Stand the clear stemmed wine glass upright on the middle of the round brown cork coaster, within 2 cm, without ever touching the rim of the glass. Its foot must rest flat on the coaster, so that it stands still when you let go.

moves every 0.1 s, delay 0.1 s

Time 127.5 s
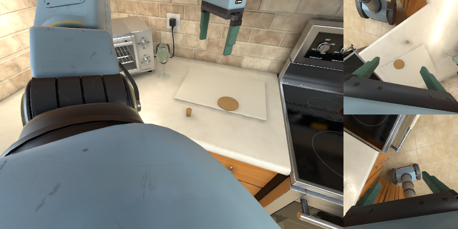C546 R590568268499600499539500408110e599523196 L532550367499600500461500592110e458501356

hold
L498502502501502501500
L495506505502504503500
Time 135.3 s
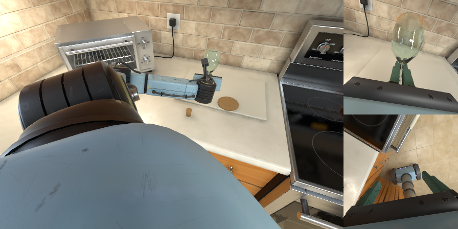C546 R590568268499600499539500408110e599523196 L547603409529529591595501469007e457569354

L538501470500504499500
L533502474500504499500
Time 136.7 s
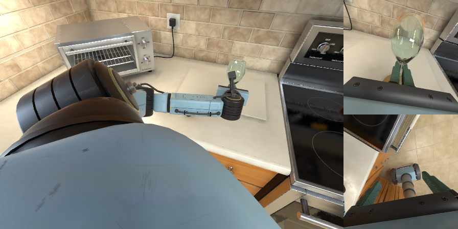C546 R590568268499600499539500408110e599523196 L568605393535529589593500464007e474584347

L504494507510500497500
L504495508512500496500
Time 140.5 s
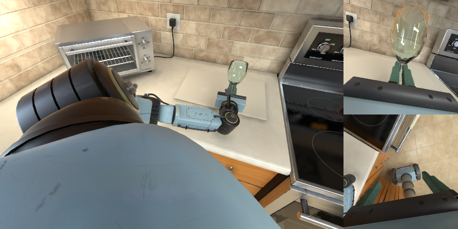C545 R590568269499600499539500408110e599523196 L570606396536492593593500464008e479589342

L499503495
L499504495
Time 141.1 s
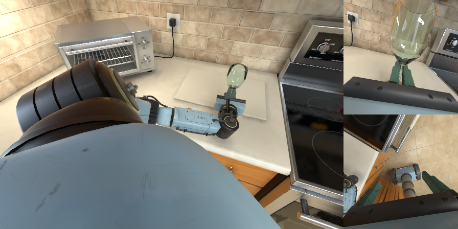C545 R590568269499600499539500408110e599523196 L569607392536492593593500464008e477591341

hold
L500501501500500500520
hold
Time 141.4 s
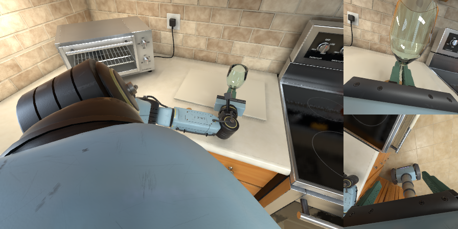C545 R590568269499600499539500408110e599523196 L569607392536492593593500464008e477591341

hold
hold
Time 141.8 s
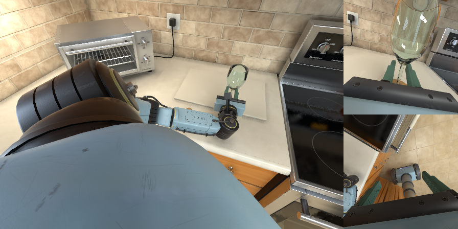C546 R590568268499600499539500408110e599523196 L569608392536492593593500464028e477591341

L495498489498500500515
L493498482496500501500
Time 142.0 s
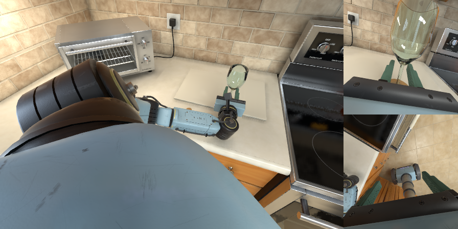C546 R590568269499600499539500408110e599523196 L568607391536492593593500464034e477591341

L491496474492500503524
L489494467489500504500
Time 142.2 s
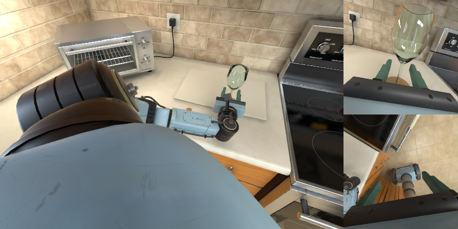C546 R590568268499600499539500408110e599523196 L566607387536495593593500464049e475591341

L487490464487500505527
L487487465488500504500
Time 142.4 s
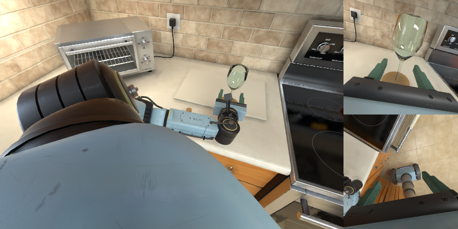C546 R590568268499600499539500408110e599523196 L564606380536504593593500464072e472591341

L489485468491500503500
L491484474
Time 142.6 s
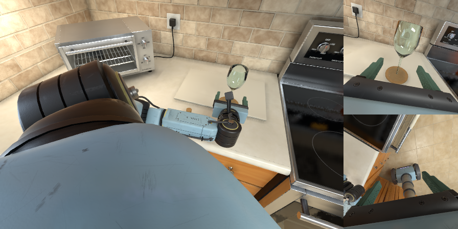C546 R590568268499600499539500408110e599523196 L561603373536514592593500464090e469591341

L493487481
L496491488
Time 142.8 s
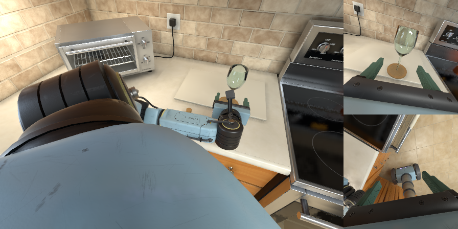C546 R590568268499600499539500408110e599523196 L559599367536518592593500464090e469591341

L498495494
hold
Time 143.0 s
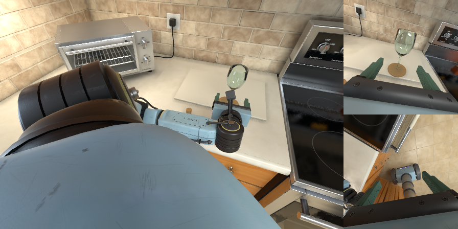C546 R590568269499600499539500408110e599523196 L557597364536518592593500464090e468591340

hold
hold
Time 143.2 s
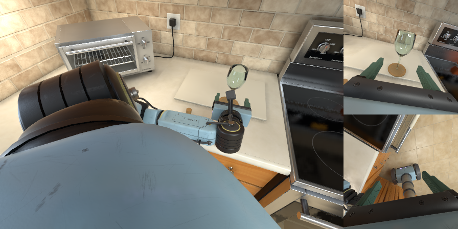C546 R590568268499600499539500408110e599523196 L557597363535518592593500464090e468591340

hold
hold
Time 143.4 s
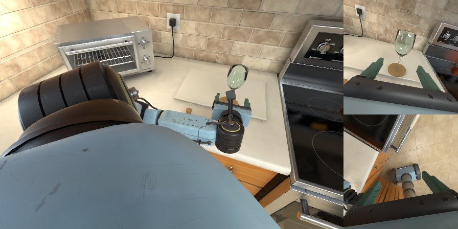C546 R590568268499600499539500408110e599523196 L557597363535517592593500464090e469591340

hold
hold
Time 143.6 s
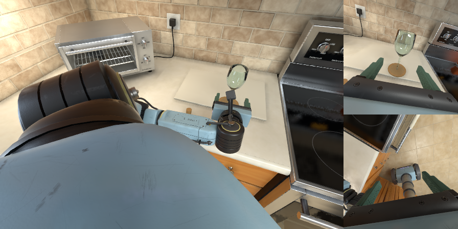C546 R590568268499600499539500408110e599523196 L557597363535517592593500464090e469591340

hold
hold
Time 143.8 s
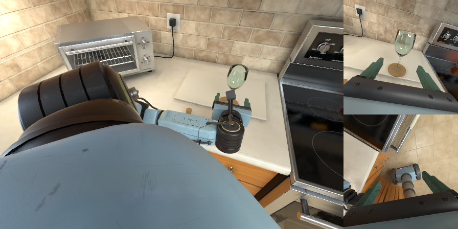C546 R590568268499600499539500408110e599523196 L557597363535517592593500464090e469591340

done
